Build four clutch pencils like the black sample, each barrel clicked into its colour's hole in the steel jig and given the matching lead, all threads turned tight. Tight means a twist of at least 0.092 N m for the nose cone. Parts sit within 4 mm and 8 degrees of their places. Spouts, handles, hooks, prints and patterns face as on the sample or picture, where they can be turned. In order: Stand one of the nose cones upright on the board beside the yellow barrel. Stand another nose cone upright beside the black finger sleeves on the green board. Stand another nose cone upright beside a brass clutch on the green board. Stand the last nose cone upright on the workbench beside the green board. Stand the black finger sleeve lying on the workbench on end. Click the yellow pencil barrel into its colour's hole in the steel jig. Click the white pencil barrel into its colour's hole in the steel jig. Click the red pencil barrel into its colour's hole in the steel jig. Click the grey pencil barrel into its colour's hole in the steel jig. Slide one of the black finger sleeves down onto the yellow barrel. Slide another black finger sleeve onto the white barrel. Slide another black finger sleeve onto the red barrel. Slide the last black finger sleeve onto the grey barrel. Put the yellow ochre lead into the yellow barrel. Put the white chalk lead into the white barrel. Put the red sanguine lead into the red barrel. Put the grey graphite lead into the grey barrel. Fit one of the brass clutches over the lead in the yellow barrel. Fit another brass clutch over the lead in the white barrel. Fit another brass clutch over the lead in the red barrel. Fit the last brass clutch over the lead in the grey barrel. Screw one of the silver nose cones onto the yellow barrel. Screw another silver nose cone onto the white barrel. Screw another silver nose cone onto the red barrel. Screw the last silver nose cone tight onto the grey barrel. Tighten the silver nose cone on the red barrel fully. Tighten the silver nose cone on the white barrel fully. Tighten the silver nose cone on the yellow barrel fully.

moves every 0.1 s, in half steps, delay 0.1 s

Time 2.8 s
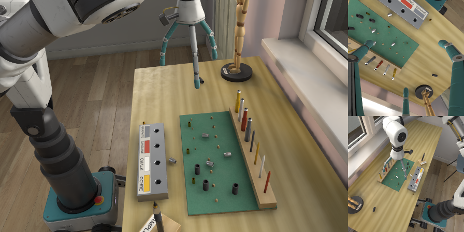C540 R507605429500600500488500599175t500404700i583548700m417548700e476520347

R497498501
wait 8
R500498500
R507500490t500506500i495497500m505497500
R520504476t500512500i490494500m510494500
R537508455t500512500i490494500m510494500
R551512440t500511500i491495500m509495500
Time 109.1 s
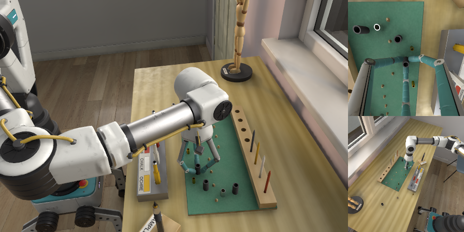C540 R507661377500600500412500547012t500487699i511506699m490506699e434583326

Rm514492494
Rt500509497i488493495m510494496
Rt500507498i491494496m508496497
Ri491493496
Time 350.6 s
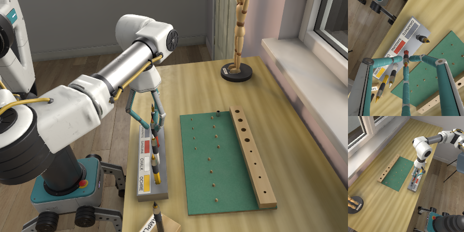C540 R476636402500600500591500541022t500482699i515509699m485509699e434569324

R497498501500440500500t500505500m503498500
Rt500504500m503498500
Rt500503499i496498499m503498499
Rt500507497i491494496m508495497
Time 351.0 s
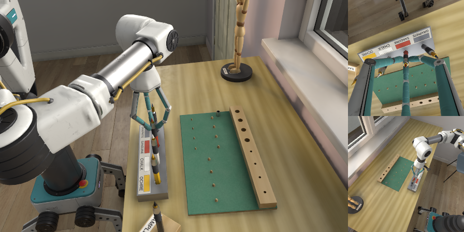C540 R475637402500600500571500571014t500487700i511507699m488507699e434569323

Rt500507497i489493496m510495496
Rt500508497i488492495m511494496
Rt500508497m511494496
R498496504i488492495
Rm512493495
Rt500508497
hold
R497496501500524500500t500510497i487492494
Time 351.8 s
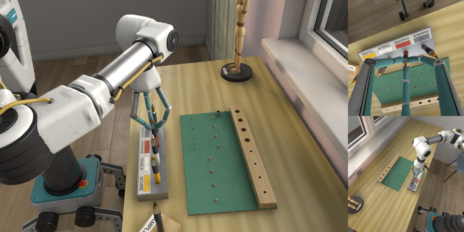C540 R476637402500600500571500571011t500488698i510506699m489506698e434569324

R497496501500568500500
R497496501500610500500i486492494
R499496502498634499500m513493495e497498496
R499496502498642499500
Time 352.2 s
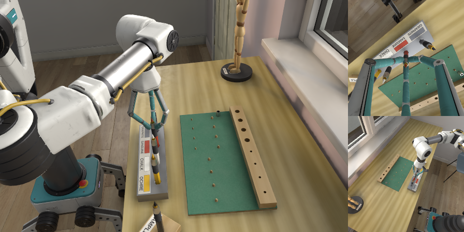C540 R476637402500600500596500529011t500488698i510506699m489506698e434569324

R498496504500646500500t500511496i484491493m515491494
R496498503500646500500t500513495i482490492m517490493
R497498501501646498500t500514495i481489491m518490492e494500495
R497496501500646500500t500513495
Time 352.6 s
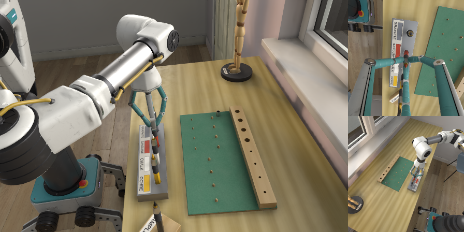C540 R476637402500600500586500450011t500489698i510506699m489506698e435570324

R497496501500646500500
R497498501500648500500
R497496501500648500500
R496496503498646499500e497498496
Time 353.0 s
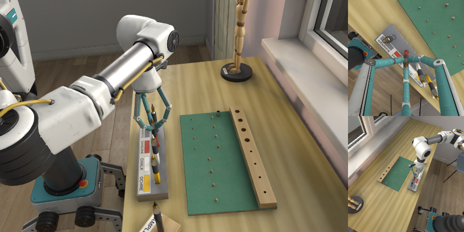C540 R476637402500600500521500402010t500489698i510506698m490506698e434570324

R496496503498646499500
R498496504498646499500
R499498502501646498500
R497498501501646498500
